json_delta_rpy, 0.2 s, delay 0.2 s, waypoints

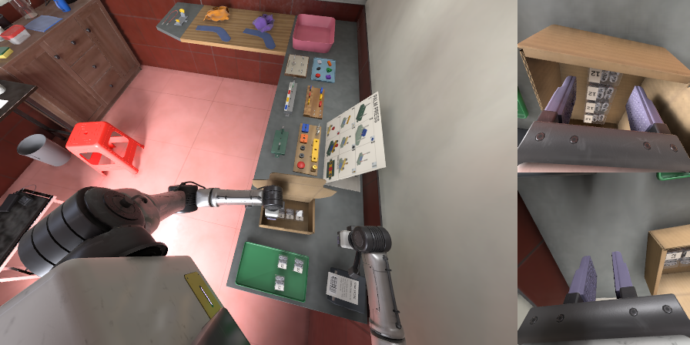R 472 -148 917, 0 0 -100, -63 78 -1, 24. L 371 138 852, 5 -5 -100, 77 63 0, 68. Base. Camera 201 45 1630, 29 31 -90, 74 -67 0

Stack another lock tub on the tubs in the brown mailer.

{"right": {"position": {"x": 0.2, "y": 0.0, "z": 0.2}, "rotation": {"roll": 0.0, "pitch": 0.0, "yaw": 0.5}}, "left": {"position": {"x": -43.3, "y": -56.3, "z": 33.6}, "rotation": {"roll": -0.5, "pitch": 0.2, "yaw": 0.0}}, "base": {"forward": -0.2, "left": -0.2, "turn_left": 0.0}}
